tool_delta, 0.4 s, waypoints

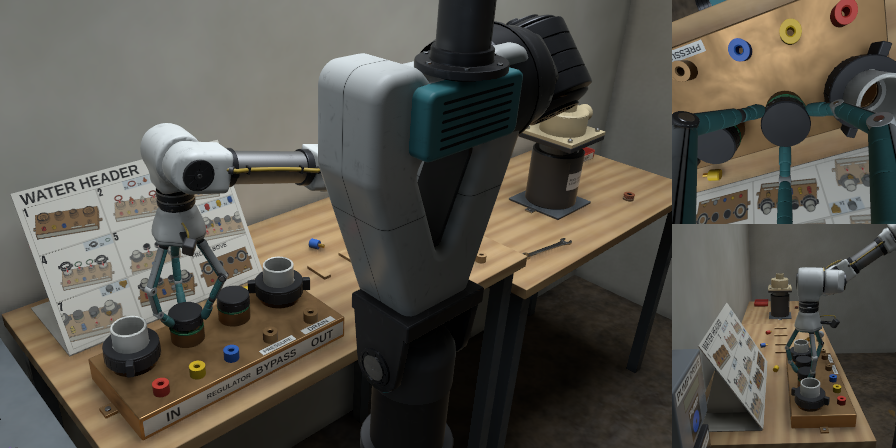R -245 687 970, -1 100 -1, -99 -1 12, 52, tips 0 -30 199, 29 18 199, -27 17 199. Base. Camera 787, 1 47 88, 100 -1 0

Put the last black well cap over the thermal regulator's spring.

R502501501498499620485t500512498i480489494m518489496 B500500500
